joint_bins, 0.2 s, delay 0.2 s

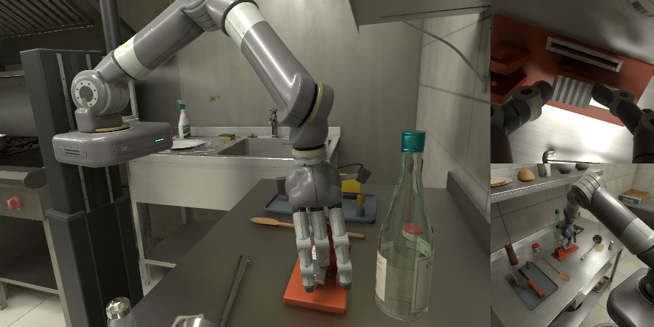R joints -20 55 -36 86 31 58 13, 701 -24 64, 7 8 -99, 45 -89 -4, 43, tips 0 -34 175, 30 96 176, 0 32 177, -30 96 176. Torso joints 884. Camera 902 -577 389, -53 81 -25, 84 53 -5

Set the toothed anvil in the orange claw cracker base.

129 129 129 127 129 128 127 48 128 128 128 128 128 128 128 128 128 128 128 128 128
